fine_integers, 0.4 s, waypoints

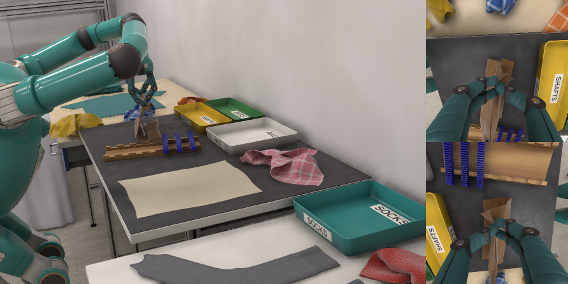R 478 -95 128, 0 -1 -100, -100 9 0, 0, tips 0 -7 145, 12 4 146, -12 4 147. L 510 76 130, 0 0 -100, 99 -11 0, 0, tips 0 7 143, 12 -6 145, -12 -5 144. Base. Camera 115 -1749 498, 32 90 -30, 93 -36 -8
47840,-9540,12830,21175,-23117,36,0,0,-696,14512,1152,397,14650,-1152,397,14659,50997,7606,12986,-23403,-20938,-55,0,0,663,14292,1151,-556,14524,-1152,-466,14412,0,0,0

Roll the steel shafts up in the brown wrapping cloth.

47917,-9533,13322,21167,-23104,31,61,0,853,13688,1152,-818,14041,-1151,-829,14050,51101,7670,13409,-23392,-20926,-52,0,0,-136,13856,1152,228,14195,-1152,167,14125,-20,-82,-4
